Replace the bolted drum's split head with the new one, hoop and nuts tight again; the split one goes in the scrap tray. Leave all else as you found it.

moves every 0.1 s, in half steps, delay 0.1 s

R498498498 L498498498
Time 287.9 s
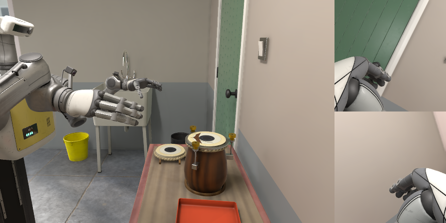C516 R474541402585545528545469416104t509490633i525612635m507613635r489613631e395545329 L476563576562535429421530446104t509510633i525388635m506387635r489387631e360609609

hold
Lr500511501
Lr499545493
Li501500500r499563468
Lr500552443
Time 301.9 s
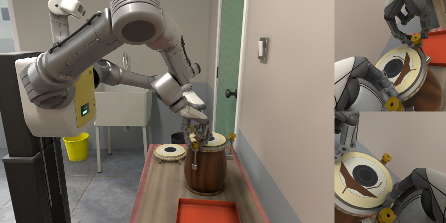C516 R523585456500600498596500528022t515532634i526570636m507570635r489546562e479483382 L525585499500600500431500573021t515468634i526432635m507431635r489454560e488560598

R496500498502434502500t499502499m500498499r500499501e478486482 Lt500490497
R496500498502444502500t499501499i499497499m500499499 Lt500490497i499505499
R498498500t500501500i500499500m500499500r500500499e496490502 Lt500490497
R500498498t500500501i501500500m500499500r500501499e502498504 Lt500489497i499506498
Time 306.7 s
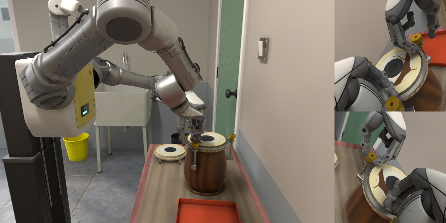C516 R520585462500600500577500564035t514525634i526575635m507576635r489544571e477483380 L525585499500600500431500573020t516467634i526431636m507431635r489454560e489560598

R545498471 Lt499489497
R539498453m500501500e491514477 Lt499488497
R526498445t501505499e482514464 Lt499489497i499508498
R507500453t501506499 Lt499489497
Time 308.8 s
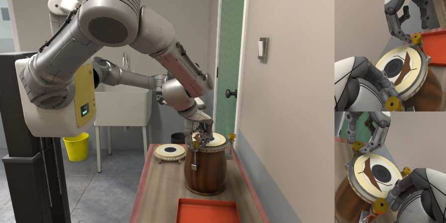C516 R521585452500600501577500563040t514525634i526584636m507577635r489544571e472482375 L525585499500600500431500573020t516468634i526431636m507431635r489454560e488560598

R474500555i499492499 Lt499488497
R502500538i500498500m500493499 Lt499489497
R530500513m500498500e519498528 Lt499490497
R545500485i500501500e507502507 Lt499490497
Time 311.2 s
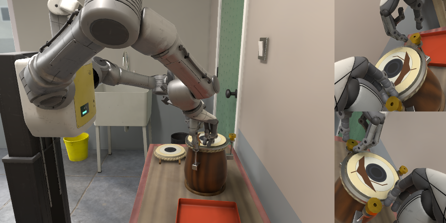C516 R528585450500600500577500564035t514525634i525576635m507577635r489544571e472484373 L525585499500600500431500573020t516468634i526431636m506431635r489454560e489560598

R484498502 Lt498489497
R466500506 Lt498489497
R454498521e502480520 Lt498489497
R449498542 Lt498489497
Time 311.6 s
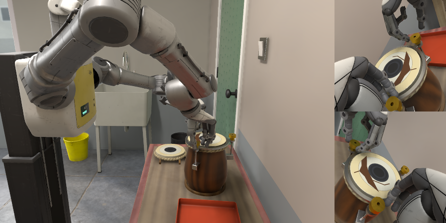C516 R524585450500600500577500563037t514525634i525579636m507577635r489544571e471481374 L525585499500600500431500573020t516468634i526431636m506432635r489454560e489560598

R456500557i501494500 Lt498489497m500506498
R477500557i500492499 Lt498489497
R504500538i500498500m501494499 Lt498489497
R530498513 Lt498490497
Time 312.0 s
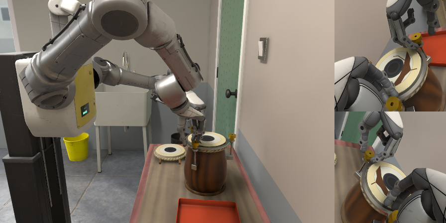C516 R518585461500600500577500564035t514525634i526576635m507577635r489544571e476480381 L525585499500600500431500573020t516468634i526431636m507431635r489454560e489560598

R543498485i500501500 Lt498490498
R546498460m500501500 Lt498490498
R534498446m500501500e486516465 Lt498491498
R514500446e479518458 Lt498492498i499507498
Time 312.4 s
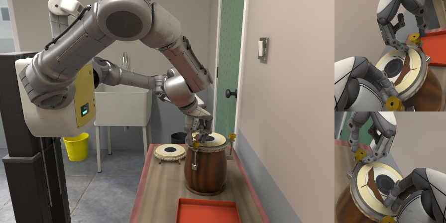C516 R527584456500600499577500564038t514522635i526576635m507576635r489544571e475482378 L525585499500600500431500573020t516467634i526431636m507431635r489454560e489560598

R500500464e484516468 Lt498493498i499506498m500505498
R494500485 Lt498494498i499505498
R496498498 Lt498494498m500504498
Lt498494498
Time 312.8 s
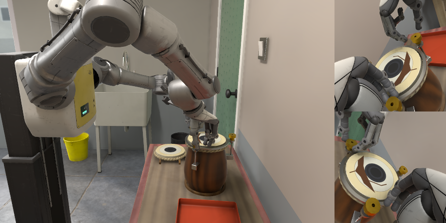C516 R528585449500600500577500564035t514525634i526576635m507577635r489544571e472483374 L525585499500600500431500573021t516468634i526431635m507431635r489454560e489560598

Lt498490497i498507498m500506497
R482498504 Lt498489497i498508498m500507498
R462498506e495504491 Lt498489497
R450498522e500504496 Lt498489497i499508498m500507498
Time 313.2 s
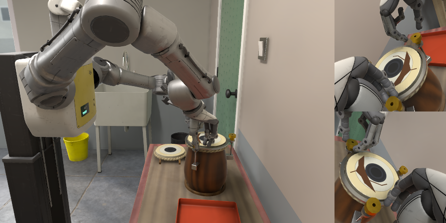C516 R526584450500600500577500564035t514525634i526576635m507577635r489544571e471483373 L525585499500600500431500573020t516468634i526431635m507431635r489454560e489560598

R449498542 Lt498489497
R458500555 Lt498488497
R476502555i500493500m500497500 Lt498488497
R504502538i500498500 Lt498489497
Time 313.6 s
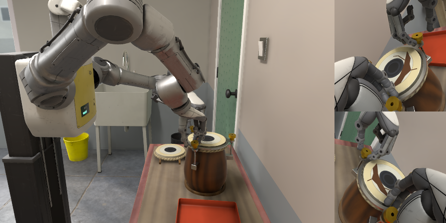C516 R518584458500600500577500563036t514525634i526577635m507579636r489544571e475482378 L525585499500600500431500573020t516467634i526431635m507431635r489454560e489560598

R532500514i500500499 Lt498489497
R545498485i500501500 Lt498490497
R545498458 Lt498490497
R532498446e484516466 Lt498491497
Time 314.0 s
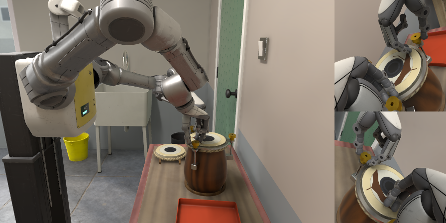C516 R525584459500600499577501564040t514521635i526576635m507576635r489544571e476483378 L525585499500600500431500573020t516467634i526431635m507431635r489454560e489560598

R514500448t501506499e479516462 Lt498491497i498507498
R500498464e482512470 Lt498490497
R496498484t500500499 Lt498488497i499507498
R496498498t500499500 Lt498488497
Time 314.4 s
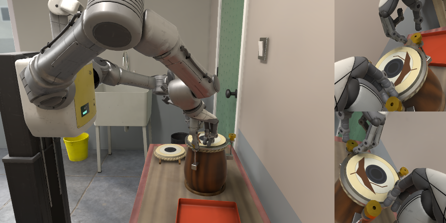C516 R528584450500600500577500564034t515526634i526576636m507576635r489544571e472485372 L525585499500600500431500573021t516468634i525431635m507432635r489454560e488560598

Lt498488497
Lt498488497i498508498
R484498516 Lt498489497
R464500538i500499500m500499500 Lt498489497
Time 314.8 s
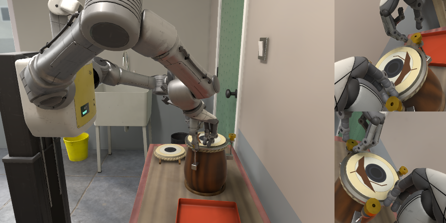C516 R528584450500600500577500564035t514525634i526576636m507576635r489544571e472484373 L525585499500600500431500573020t516468634i526432635m507432635r489454560e489560598

R464500540500502500500t500503500i500495500m500496500 Lt498489497i499507498
R480498522500506500500t501504500i500494500m500495500 Lt498489497
R493498505500510500500t501504500i500494500m500495500 Lt498490497
R496500500500510500500t501504501i500496500m500496500 Lt498491498
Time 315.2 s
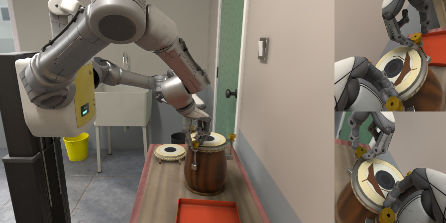C516 R523584456500600500579500561028t515528634i526571636m507572636r489544571e474482377 L525585499500600500431500573020t516468634i526431636m507431635r489454560e489560598

R496498500500500500500i500499500m500499500 Lt498491498
R496498500498486500500t501504500 Lt498491498i499507498m500506498
R496496500498478500500t500504499i499495499m500496499r500500499 Lt498491498
R496496502500472500500t501509497i499492498m500493498r500500497 Lt497491498i499506498
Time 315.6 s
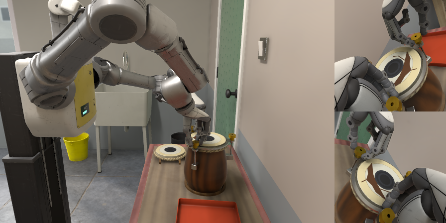C516 R522584456500600499577501564024t515531635i526571636m507571636r489544571e474482377 L525585499500600500431500573021t516468634i526431636m507431635r489454560e489560598

R498494500502476500500t501511496i499491497m499492497 Lt497492498
R498492498t500509497i499494498m499494498r500500497e499534474 Lt497493498m500505498
Rt500509498m500495498r500500497e500522484 Lt497493498
Rt501512497i499493499m500494498r500500497 Lt497493498i499505499
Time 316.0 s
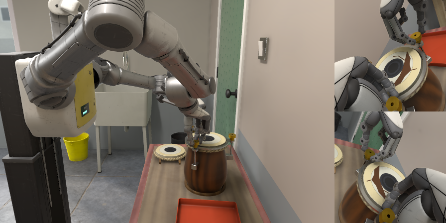C516 R523583456500600500568500574021t516532634i526568635m506569635r489544568e473487372 L525585499500600500431500573021t515468634i526432635m507431635r489454560e488560598

Rt501513496i499492498m500493497r500500497 Lt497493498
Rt501513496r500501497 Lt498492498
Rt500511497i499493498m500494498r500501497 Lt498493498i498506498
R496494500t500510497i499494498r500501497 Lt498493498
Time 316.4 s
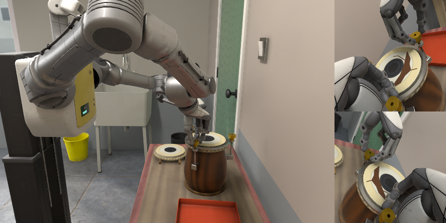C516 R523583456500600500568500574020t516532634i526568636m507569635r489544564e473487372 L525585499500600500431500573021t516468634i526431636m507431635r489454560e489560598

R496490500t500510497m500495498 Lt498493498
R496484502t500510497r500501498 Lt498492498m500506498
R496480502t500510498 Lt498489497i499507498m499507497
R498474502t500511497r500502499 Lt498489497i499508498
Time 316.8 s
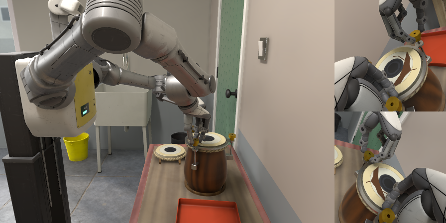C516 R522581456500600500568500573021t515532634i526568635m507569635r489545561e472486371 L525585499500600500431500573021t515468634i525431635m507431635r489454560e489560598

R498470500t500512497m500494498 Lt498489497
R496476500t501514496i498493498m500493498 Lt498489497
R496486502t501514496 Lt498488497
Rt501513496 Lt498489497
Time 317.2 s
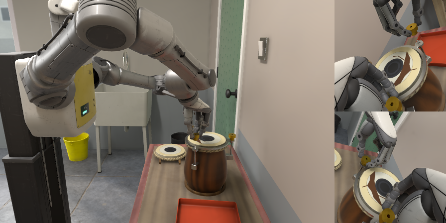C516 R522576456500600500568500574021t515532634i526568635m507569635r489547560e470485370 L525585499500600500431500573020t516468634i526432635m506432635r489454560e489560598

Rt500512497 Lt498489497
Rt500512497 Lt498490497
R487500506500504500500t500511497m499494497 Lt498490497i499507498
R469500514500508500500t500512497m499494498 Lt498490497
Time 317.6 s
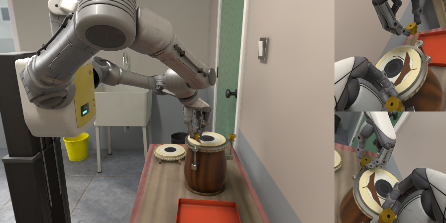C516 R522576456500600500568500573021t515531634i526568635m507568635r489547560e470484370 L525585499500600500431500573020t516468634i526432635m506432635r489454560e489560598

R443498525498516500500t500512497i499494499m500495498e502462534 Lt498489497
R418498536498524500500t500513497e506464538 Lt498488497
R404504543498530500500t500512497m500494498e521480542 Lt498488497
R402516544498534500500t500511497e540498552 Lt498489497i498508498
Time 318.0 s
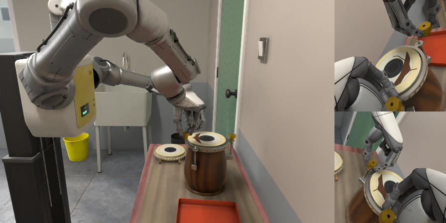C516 R509577462500600500578500563021t515532634i526568636m507569635r489547560e471478377 L525585499500600500431500573020t516468634i526431635m506431635r489454560e489560598

R418540538500532500500t500509498m500495498e562524561 Lt497489497
R439570527500528500500t499508498i499495498m500496498e578556567 Lt497490497
R464592516500520500500t499507498e580584561 Lt497490497
R483604508500514500500t499507499i500496499m500497499e570600548 Lt497490497
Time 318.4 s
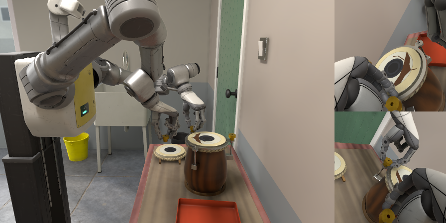C516 R494588469500600500590500544021t515531634i525568636m507568635r489547560e486488390 L525585499500600500432500573020t516468634i526431636m506431635r489454560e489560598

R492606503500512500500t500509498r500499500 Lt497490498i499508498
R496608500500510500500t500512497i499495499m500496499 Lt497490498
R498608498500510498500t500510497 Lt497490498
R496608498500510498500t499508498 Lt497491497i499507498m500506498
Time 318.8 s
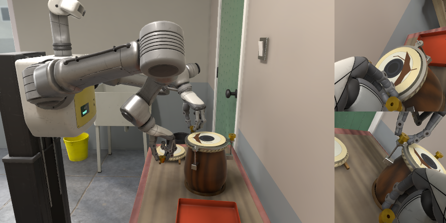C516 R493612469499600500593500537021t515531634i526568636m507569636r489546560e497512396 L525585499500600500431500573020t516468634i526431636m506432635r489454560e489560598

R496598498498510500500t499506498i499496498m500496498 Lt497493497i499506498m501505498
R498584498498508500500t499506499i500496499m500497499r500500501e512580517 Lt497494498i499505498m501504499
R498562498t500503500i500498500m500499500e505554511 Lt497494498
R496538498500502498500t500501500i500500501m500501500r500500499 Lt498489498i498507498m499506498
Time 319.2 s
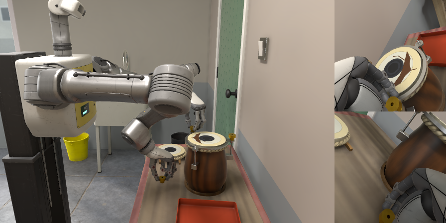C516 R493632469499600500595501531022t515530634i526568636m507569635r489546561e499530399 L525585499500600500431500573021t515468634i526431635m507431635r489454560e489560598

R498518498500504500500t500500499i500501500r500500499 Lt498488497i498508498m499507497
R498504500500506500500m500501500 Lt498488497
R498492500t500499500i500502500m500501500 Lt498489497
R498480500t500499500m500502500 Lt498490497
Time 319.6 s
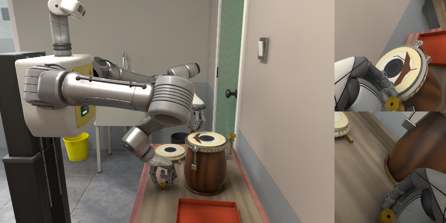C516 R493635469500600500596500528024t515529634i526569636m507570636r489546560e499533400 L525585499500600500431500573020t516468634i526431636m507431635r489454560e489560598

R498480500t499495500i499506500m500506500r500500501 Lt497490497
Rt499492500i499509499m500508500r500499505 Lt497490497m500506498
Ri500508499m500507500r500497507 Lt497490498
Rt499497500r500497507 Lt497490498
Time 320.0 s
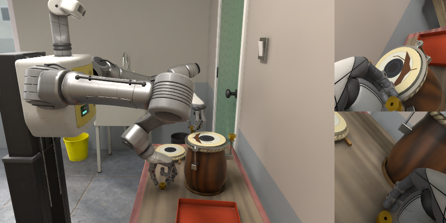C516 R493633469500600500596500528038t514523634i525577636m507577636r489545563e499531399 L525585499500600500431500573020t516468634i526431636m507431635r489454560e489560598

Rr500499506 Lt497490497
Rr500500504 Lt497491497i499507498
Lt497492497i499506498m500505498
R500498498r500500501 Lt497493498
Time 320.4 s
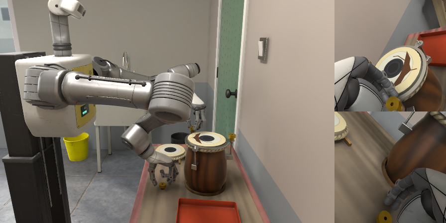C516 R493633469500600500596500528042t514522634i526580635m507580636r489543570e499531399 L525585499500600500431500573021t516468634i526431636m507431635r489454560e489560598

Lt497491498i499507498m500506498
Lt497489497i499508498
Lt497488497m500507498
Lt497489497
R498494500 Lt497489497m500507497
R498480498 Lt497490497
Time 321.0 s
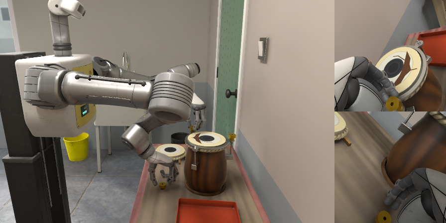C516 R493633469500600500596500528042t514522634i526580635m507580636r489543571e499530399 L525585499500600500431500573020t516468634i526431636m507431635r489454560e489560598

R497460494500496500500 Lt497491498m500506498
R497434490500492500500 Lt497491498i498507498
R497412488500492500500 Lt497491498
R497400488500490500500 Lt497491497
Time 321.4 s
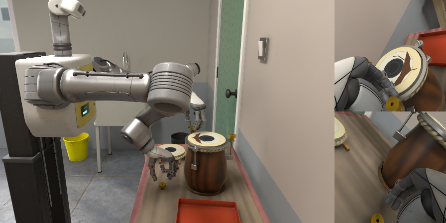C516 R493622467500600500595500531042t514522634i526580635m507580636r489543571e497517395 L525585499500600500431500573021t515468634i526431635m507431635r489454560e489560598

R496396486500490500500e464386466 Lt497492498i499506498m500505498
R496396486500490500500 Lt497493498
R499396488500490500500 Lt497492498
R503396488500488500500 Lt497491497i499507498
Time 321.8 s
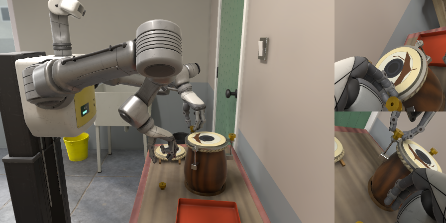C516 R493600465501600500592500538042t514522634i526580635m507580636r489543571e487494388 L525585499500600500431500573021t515468634i526431635m507431635r489454560e489560598

R511398491500490502500 Lt497490497m500506497
R534410496500492502500e432420472 Lt497490497
R563430505500492500500 Lt497489497i498508498m500507497
R586460512 Lt497489497
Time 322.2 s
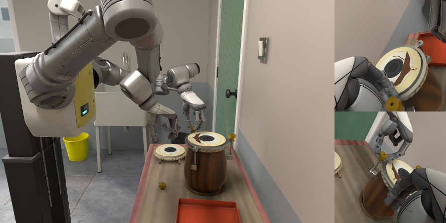C516 R498579463500600500589500545042t514522634i526580635m507580636r489543571e474477381 L525585499500600500431500573021t516468634i526431635m507431635r489454560e488560598

R597484519 Lt497489497
R601496520 Lt497489497
R601500520e530514533 Lt497489497
R601502520 Lt497489497
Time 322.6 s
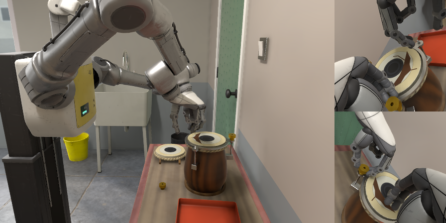C516 R519576467500600500589501546042t514522634i526580635m507580636r489543571e478478386 L525585499500600500431500573021t516468634i526431635m507431635r489454560e489560598

R601502520 Lt497489497
R599502521 Lt497489497
R599502521 Lt497489497
R595502519 Lt497489497
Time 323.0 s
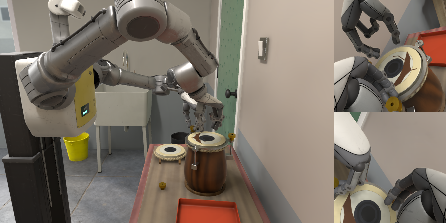C516 R542576472499600500589501546042t514522634i526580635m507580636r489543571e485484393 L525585499500600500431500573021t516468634i526431636m507431635r489454560e489560598

R586502516e538548530 Lt497489497
R566502514e529540525 Lt497489497
R542502511500508498500e521522528 Lt497489497
R517502506500540500500e511480555 Lt497489497m499507498
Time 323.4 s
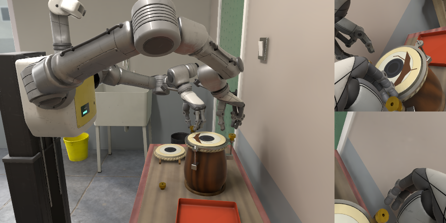C516 R559577475499600500589501545042t514522634i526580635m507580636r489543571e491491398 L525585499500600500431500573021t516468634i526431636m507431635r489454560e489560598

R502500502500572500500e502448586 Lt497488497
R496498502500592498500 Lt497488497
R496498502498602498500 Lt497488497
R498500500498608498500 Lt497490497
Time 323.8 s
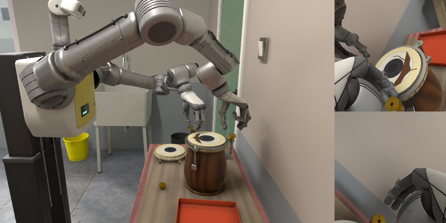C516 R561577476499600501600501493042t514522634i526580635m507580636r489543571e491481418 L525585499500600500431500573020t516468634i525431636m507431635r489454560e489560598

R498500498496612498500e514514615 Lt497491497
R496500500496612500500 Lt497491498i499507498m500506498
R496500502498610500500 Lt497491498
R494500501498582500500 Lt497491498
